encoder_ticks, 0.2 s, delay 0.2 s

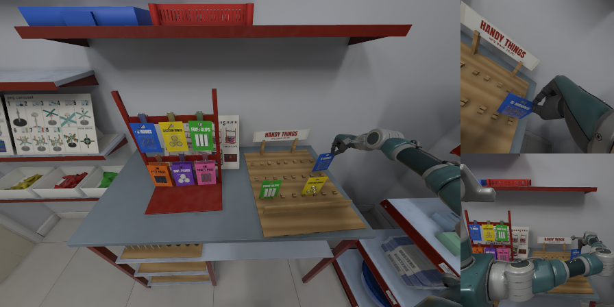R joints 80 74 -85 60 97 -35 -9, 624 -592 175, 22 -2 -98, 96 -15 22, 0, tips 15 41 125, 16 54 125, 7 44 65, -10 40 59, -21 41 53. Torso joints 754. Base. Camera 138 -20 627, 77 -12 -63, -16 -99 0
2958,2891,1080,2736,3153,1650,1945,0,15,41,125,16,54,125,7,44,65,-10,40,59,-21,41,53,754,0,0,2048

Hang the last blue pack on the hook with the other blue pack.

2981,2925,1066,2867,3020,1641,2113,0,16,49,122,17,47,123,7,44,64,-10,42,57,-21,41,52,754,0,0,2048
